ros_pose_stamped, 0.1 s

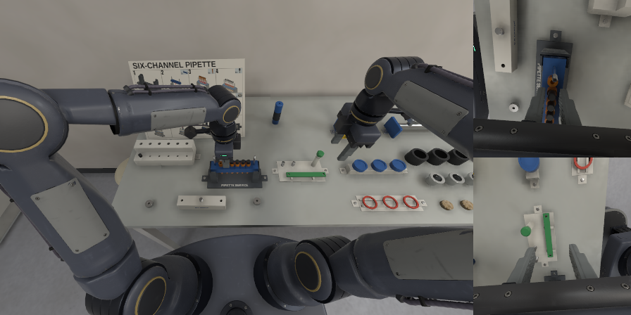R 341 -332 977, 1 0 -100, -100 9 -1, 50. L 380 -7 902, 0 0 -100, 100 -9 0, 21. Base. Head -6 55. Camera 43 -8 1406, 56 -6 -82, -10 -100 0
right_pose: {position: {x: 0.3409, y: -0.3320, z: 0.9765}, orientation: {x: -0.675, y: 0.738, z: -0.001, w: 0.003}}
right_gripper: {position: 0.0499}
left_pose: {position: {x: 0.3803, y: -0.0073, z: 0.9022}, orientation: {x: -0.738, y: -0.674, z: 0.001, w: 0.001}}
left_gripper: {position: 0.0206}
base: {forward: 0.0000, left: 0.0000, turn_left: 0.000}
head: {pan: -0.098, tilt: 0.966}

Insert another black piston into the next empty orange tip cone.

right_pose: {position: {x: 0.3409, y: -0.3321, z: 0.9766}, orientation: {x: -0.675, y: 0.738, z: -0.001, w: 0.003}}
left_pose: {position: {x: 0.3803, y: -0.0068, z: 0.9045}, orientation: {x: -0.738, y: -0.674, z: 0.000, w: 0.000}}
left_gripper: {position: 0.0254}
base: {forward: 0.0001, left: 0.0000, turn_left: 0.001}
head: {pan: -0.097, tilt: 0.966}
